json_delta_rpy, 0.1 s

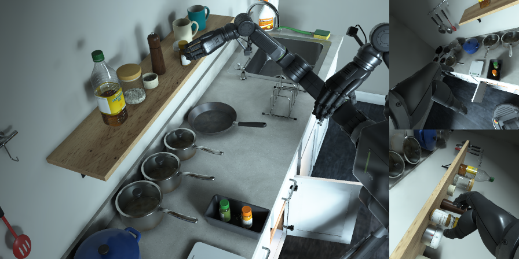R 505 -642 588, 55 -71 -43, 79 61 0, 72, tips 15 3 125, 21 90 126, 4 90 126, -12 91 122, -27 90 109. L 302 -4 687, 0 0 -100, -100 0 0, 96, tips 15 12 123, 21 -106 124, 4 -106 125, -13 -107 122, -28 -104 102. Camera 909 758 1439, -19 -73 -65, -94 33 -10

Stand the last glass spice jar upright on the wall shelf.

{"right": {"position": {"x": -11.2, "y": 13.8, "z": 7.5}}, "left": {"position": {"x": -0.6, "y": 0.1, "z": 0.1}}}
